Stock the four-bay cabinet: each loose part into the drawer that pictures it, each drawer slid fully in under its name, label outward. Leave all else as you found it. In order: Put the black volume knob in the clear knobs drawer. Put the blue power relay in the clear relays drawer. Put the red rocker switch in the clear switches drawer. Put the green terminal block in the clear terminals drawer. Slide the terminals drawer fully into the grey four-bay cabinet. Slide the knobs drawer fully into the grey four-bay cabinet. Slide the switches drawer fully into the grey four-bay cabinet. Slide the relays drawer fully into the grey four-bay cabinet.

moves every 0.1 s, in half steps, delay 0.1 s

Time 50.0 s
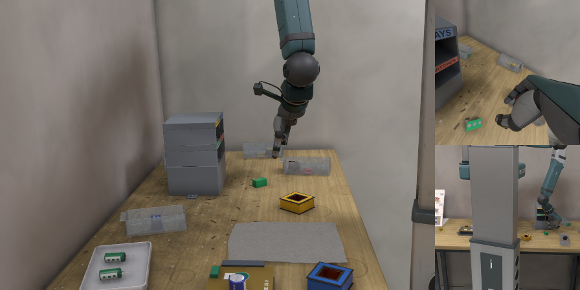C514 R531576534475596490514513598016t515525624i515569625m507544574e537437533

R477504486509466487500
R477504486509466487500
R478504484509466485500
R478506484509466485500
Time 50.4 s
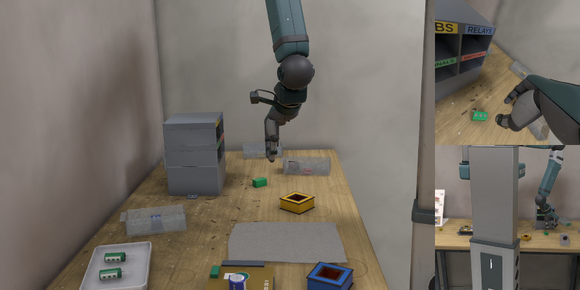C514 R527577531489599492489506599016t515525624i515569625m507544574e532439531

R478506484509468487500
R478506484511468487500
R478506484511466487500
R480506484509468487500
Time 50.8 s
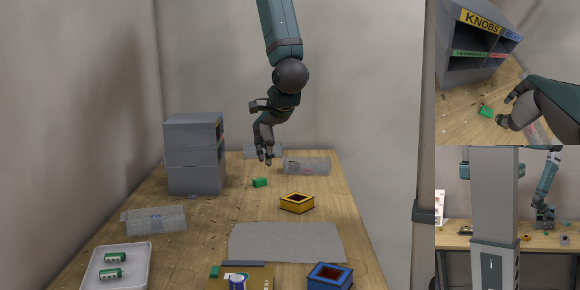C514 R523578528500600499465501594016t515525624i515569625m507544574e526442529

R483504487507474489500
R487504491505482491500
R493502495504490496500
hold
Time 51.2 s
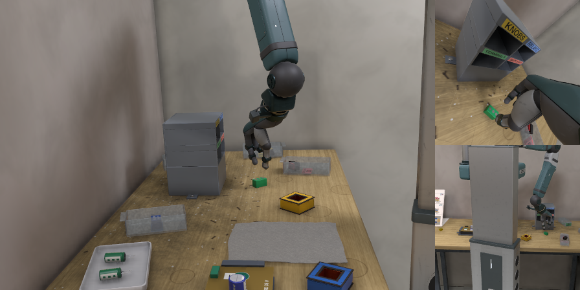C514 R520579526508600504449500586016t515525624i515569625m507544574e522443527

hold
hold
R498508500
R498516500
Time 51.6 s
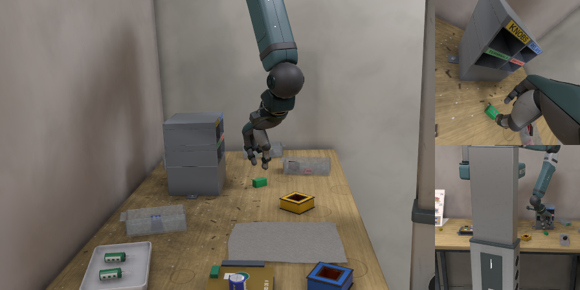C514 R520580526508600505448500586016t515525624i515569625m507544574e522444527

R500526500500502502500
R500532500
R500532500
R500530500t500503500i500496500
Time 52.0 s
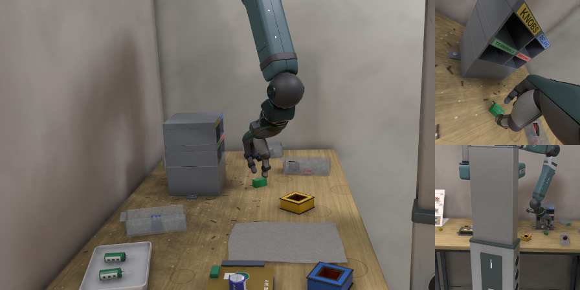C514 R520586526507600505449500586016t515525624i515569625m507544574e522450527

R500526500
R500520500
Rt500500501
R500502500t500504500i500495499m500500498
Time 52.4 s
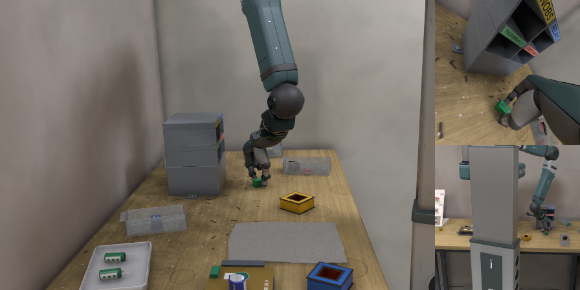C514 R520591526507600505449500586012t515528624i515565625m507544574e522454526

Rt500503500i500496500m499500500
Rt500504500
Rt500503501i500497501m500500501
Rt500503500i501496500
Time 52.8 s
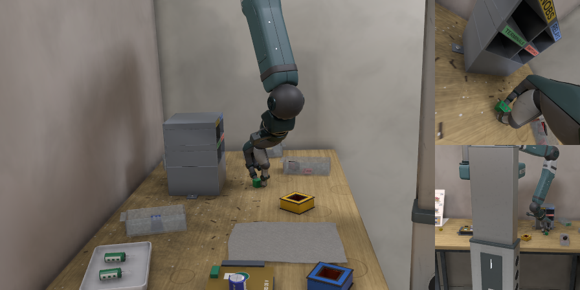C514 R520591526507600505449500586006t515531624i515562625m506544574e522454526

Rt500501500i500499500
Rt500504498i501496498m500500499
Rt500508497i501492497m500500497
Rt501510497i502490497
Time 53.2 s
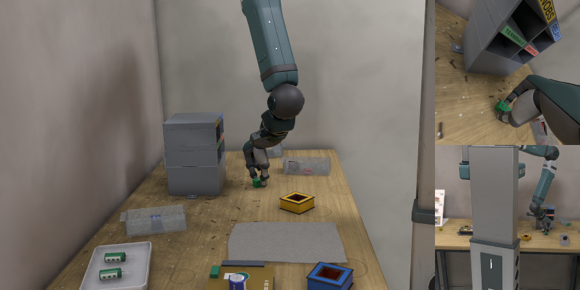C514 R520591526507600505449500586005t515532624i516560625m506544573e522454526

R500498500i501491497m500500497
R500492500m500500497
R500482500498502500500m500500497
R496468504m500500497
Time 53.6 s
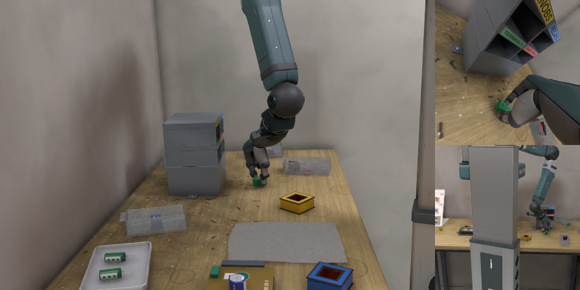C514 R520589526507600504450500586004t515532624i516559625m506544569e522452526

R493458509496504502500
R487460515493510507500t501510497m500500497
R482470520491514509500
R484482518493510507500
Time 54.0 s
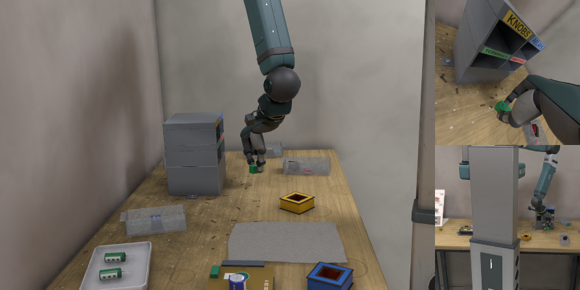C514 R517581528503600499456502590004t515532624i516560625m507544566e521443527

R489488511494506505500m500500497
hold
hold
R500500500500500500500
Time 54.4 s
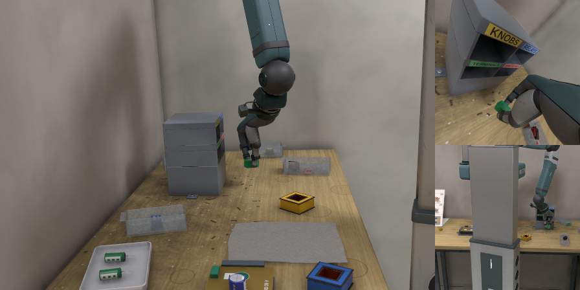C514 R515579530501600497458504591004t515533624i516560625m507544563e521440527

hold
R498500502
R497498508498504502500
R496494518494512505500
R493488535491520507500
R488486547487526511500
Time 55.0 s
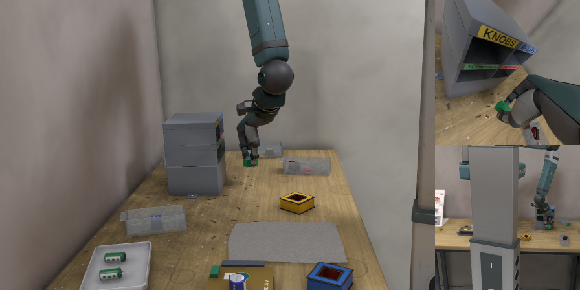C514 R515578532499600494464505593004t515533624i516560625m507544563e522437527

R487484555485530511500
R487482557485532511500
R487482557485534511500
R485484558485534511500
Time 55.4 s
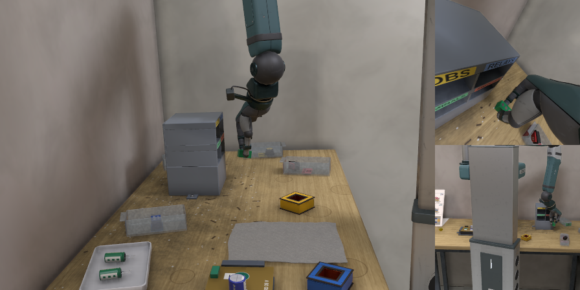C514 R511575544487598484485514598004t515533624i516560625m507544563e525431528

R483484556485532511500
R481486554485532511500
R477488552485532511500
R472492551485532511500
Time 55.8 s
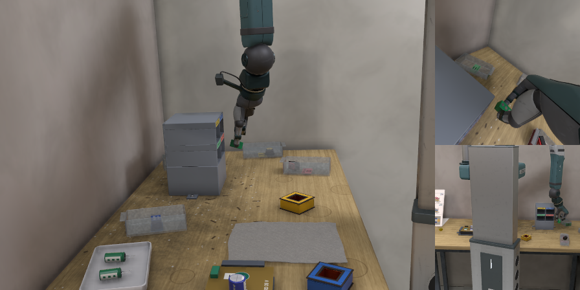C514 R506572556474594478508525597004t515533624i516560625m507544563e525428528

R466494547485532511500
R462498542485532509500
R455502538485532509500
R449504535485534509500
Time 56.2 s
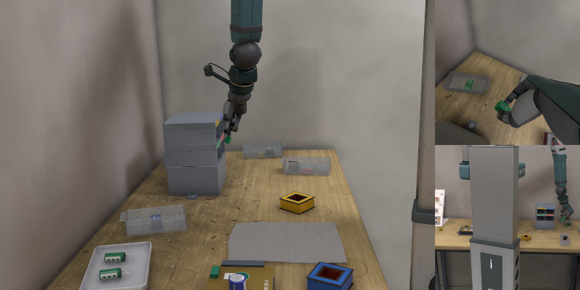C514 R498571565461589475528537588004t515533624i516560625m507544563e523431527

R440510529483534508500
R434514526483532508500
R428518521484532505500
R425518519484534505500
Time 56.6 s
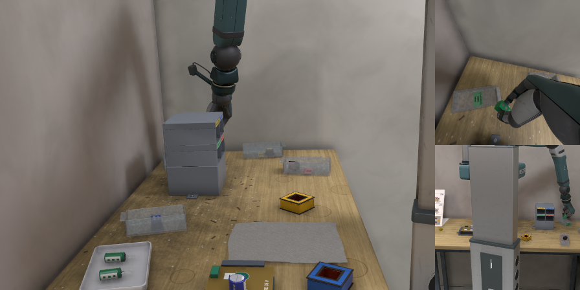C514 R484573572450583475546550573004t515533624i516560625m507544563e517439525

R427518517484532503500
R433518512486528501500
R453514508492520501500
R472508506496512500500
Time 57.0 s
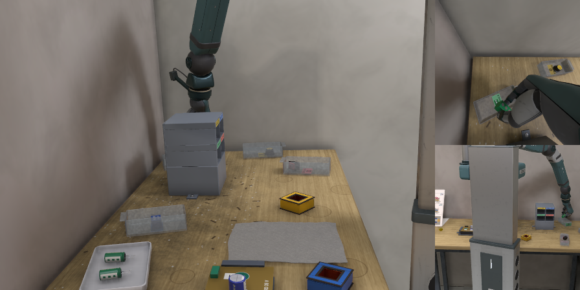C514 R469577575443579478560558555004t515533624i516560625m507544563e512450521

R486502503498506500500
hold
hold
hold
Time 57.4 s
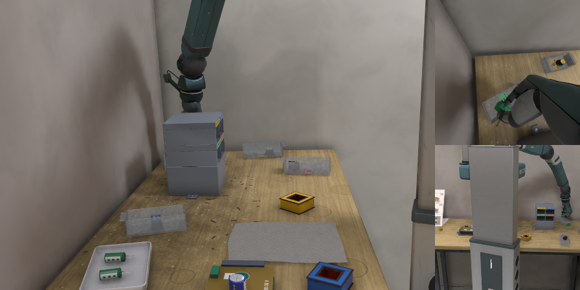C514 R466577576442579479562559552004t515533624i516560625m507544563e511452520

R500512500
R500524500
R500534500
R500540502
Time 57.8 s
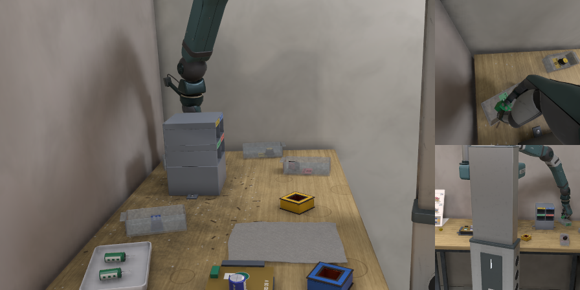C514 R466582576442579479562559552004t515533624i516560625m507544563e512458520

R500538500
R500528500t501507498i501493498m500501499
R498516500t500502499i500498499m500501500
Rt500499500i500501500m500499500
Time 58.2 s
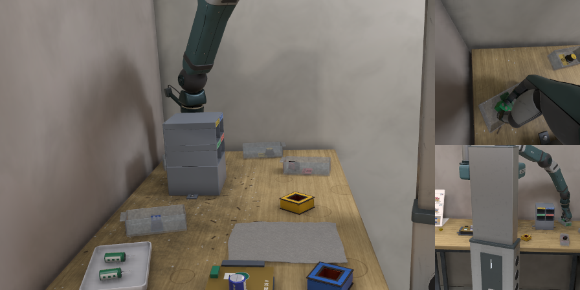C514 R466588576442579479562559552005t515532624i516560625m507545563e513466518

Rt500498500i500503500m500499501
Rt500498500i500502500
hold
hold
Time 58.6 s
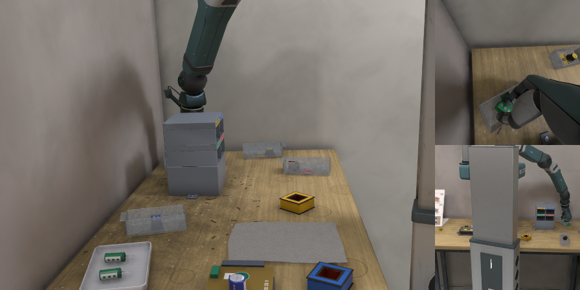C514 R466588576442579479562559552008t515530624i516563625m507544564e513466517

hold
hold
R500488500
R502476500
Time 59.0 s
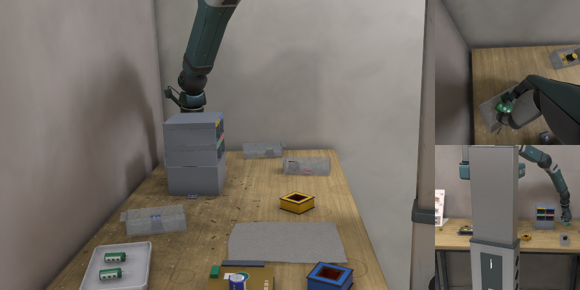C514 R466587576442579479562559552009t515530624i516563625m507544564e513465518

R502464500502498500500
R502458502502494500500
R506466503506482499500
R510480503512472499500
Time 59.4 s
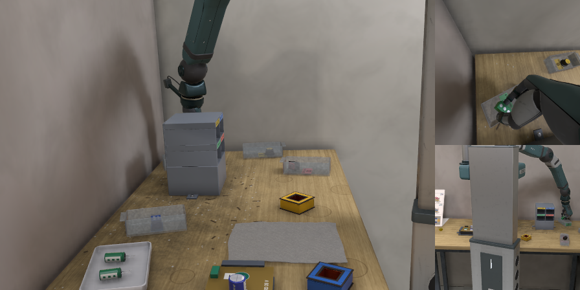C514 R467580576443579478558558557009t515530624i516563625m507544564e512454520

R510490503514468501500
R510494505514468499500
R510496505514468499500
R510496505516468499500
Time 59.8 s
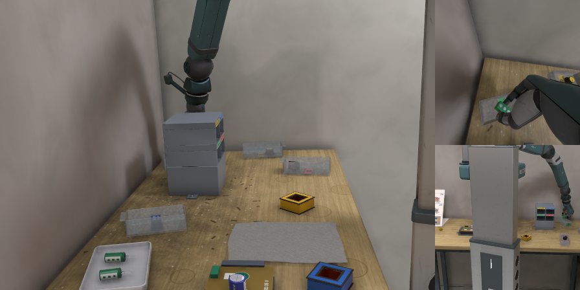C514 R469578577450582474542550575009t515530624i516563625m507544564e513451522

R510496503516468497500
R510496503516468497500
R510496503516468495500
R510496503518470494500i500501500m500501503
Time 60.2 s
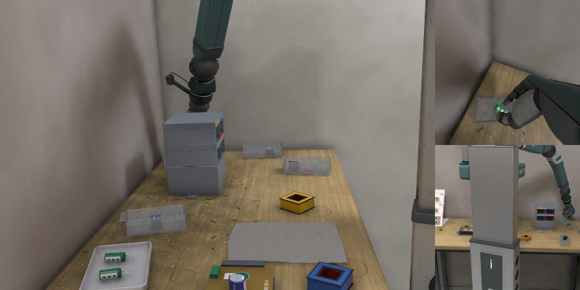C514 R472578578459587473524539589009t515530624i516563625m507544564e514448523

R509496505518470494500m500500504
R508496503517470492500i500502500
R510496501517470492500m500498505
R510496501517470492500
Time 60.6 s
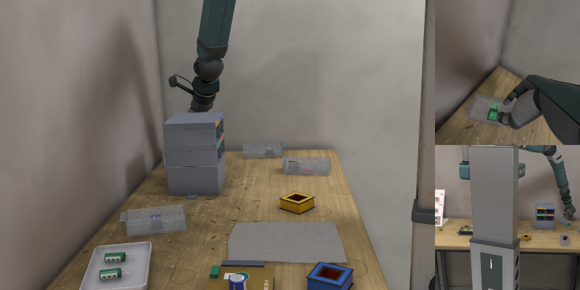C514 R474577579470592476504526597009t515530624i516565625m507544568e515446523

R510496503517470492500t500499500m500499504
R508496503517472490500
R506496501513478493500m499500502
R504498500510486495500m499501502
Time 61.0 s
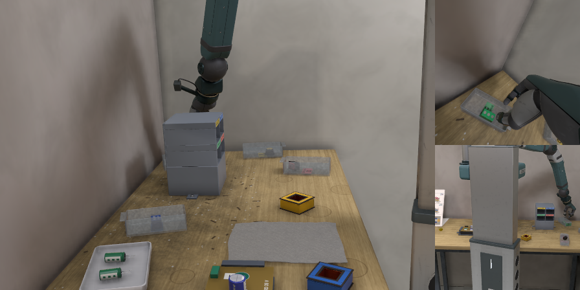C514 R477576579480596483485514598010t515529624i516565625m507542572e515445524

R502498500506492497500
R502500500
Rm500501501
hold
Rt500500501
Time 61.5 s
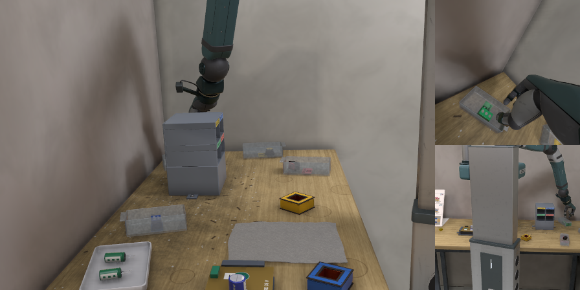C514 R477576580482597485482512598010t515529624i516565625m506544574e516444524

Rt500495502i499506502m500500505
Rt500483503i500516503m499501520
Rt500471501i502531501m498522542
Rt500466498i503530498m498555545
Rt500474496i502523496m499553529
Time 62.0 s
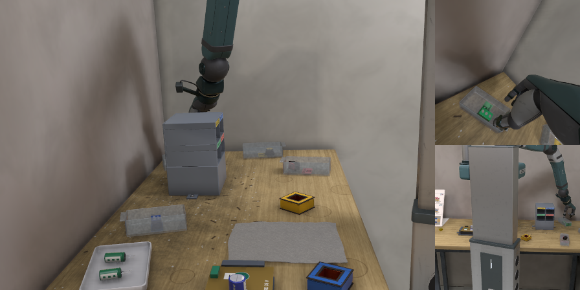C514 R477576580482597485482512598048t515508627i516589628m505552607e516444524

Ri504511497m500537509
Rm500519500
hold
Ri501503499
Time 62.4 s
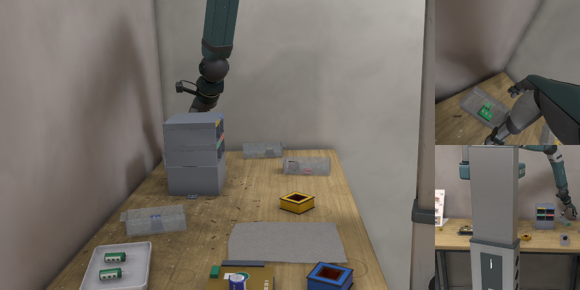C514 R477576580482597485482512598096t515488623i520603625m504603626e516444524

hold
hold
hold
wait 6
R500508500t500514502i500490501m500491500
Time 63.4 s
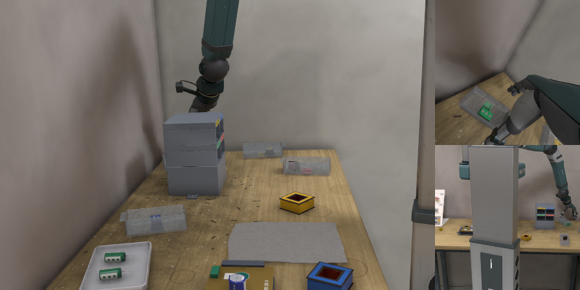C514 R477576580482597485482512598096t515488623i521604625m504606625e516444524

R500518498t500517502i500488501m500488500
R500526498t500515501i500488500m500489500
R498528500t500502500m500494500
R500530500t500501500i501500500m500499500
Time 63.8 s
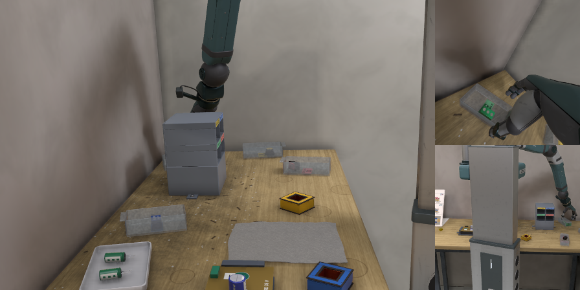C514 R477581579482597484482512598073t515504625i521591625m504594625e516450523

R500530500t500504500i500496500m500496500
R500526500t500503500m500495500
R500522500t500503500i500496500
R502514500t500502500i500496500m500495500
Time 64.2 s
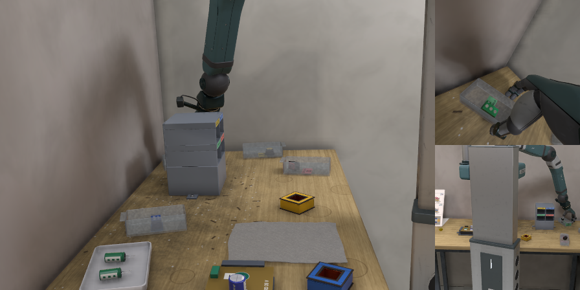C514 R477587579482597484482512598067t515506625i521587625m504589625e516456523

Ri500495500m500495500
Rt500502500m500495500
Rt500502500i500495500m500495500
Rt500502500i500495500m500495500
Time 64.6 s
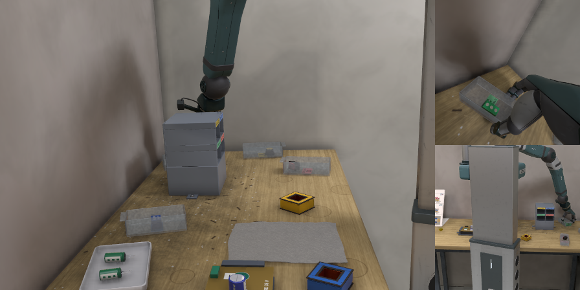C514 R477588579482597485482512598060t515508625i521582626m504583626e516457522

Rt500503500i500495500m500495500
Ri500495500m500495500
Rt500498500i500499500m500495500
Rt500499500i500499500m500499500
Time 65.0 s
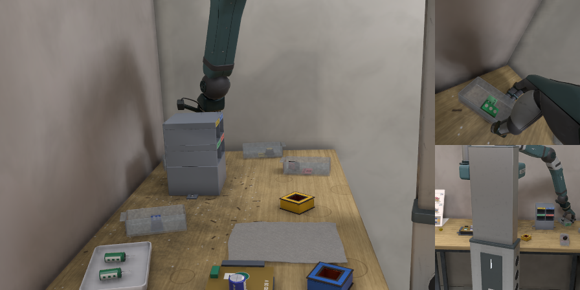C514 R477588579482597485482512598055t515508625i521578626m504578626e516457522

Rt500503500i500498500
hold
hold
R501500506502500502500
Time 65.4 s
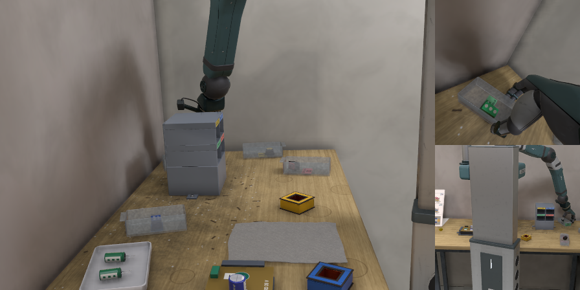C514 R477588579482597485482512598055t515508625i521578626m504579626e516457522

R503502512506502503500
R506504518511506507500
R506504522513508511500
R506506520511506509500
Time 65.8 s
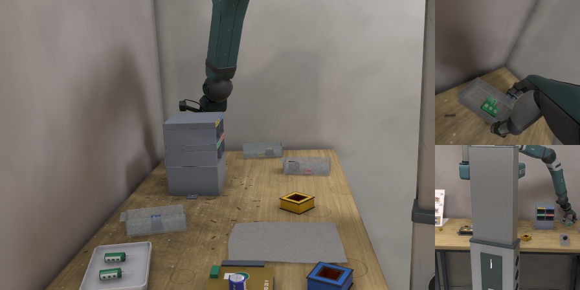C514 R478588583476597492485505599054t515509625i521577626m504579626e518459523

R503504516509504507500
R503504508506502503500
R502506502
hold
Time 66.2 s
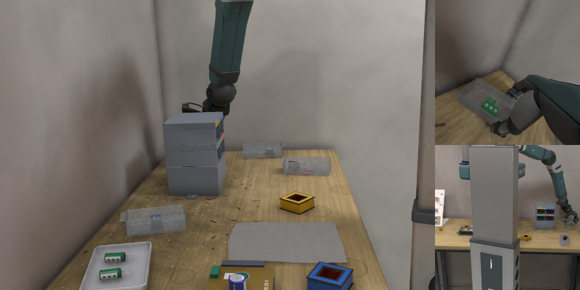C514 R478589585473596496487500599054t515509625i521577626m504578626e519461522

hold
hold
R502490500t500506499i500496499m500498499
R504474498
R520464494500504500500t500507499i500495499m500497499
